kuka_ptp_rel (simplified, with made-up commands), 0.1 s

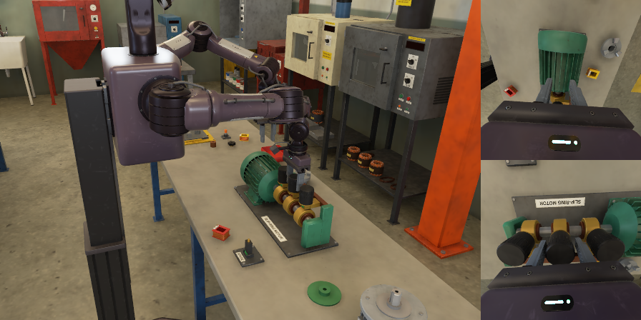R joints 87 0 -109 58 -72 8 -33, 545 3 185, 0 0 -100, -4 100 0, 56. L joints 110 36 -127 86 -66 18 48, 548 242 268, 1 0 -100, 100 -1 1, 34. Torso joints 855. Base. Camera -99 -1091 850, 34 84 -42, 93 -36 1

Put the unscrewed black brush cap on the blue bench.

R: PTP_REL {A1 0.22, A2 -0.14, A3 -0.76, A4 0.02, A5 0.56, A6 0.61, A7 11.82}
L: PTP_REL {A1 -0.08, A2 -0.01, A3 -0.02, A4 -0.03, A5 0.07, A6 -0.04, A7 0.00}
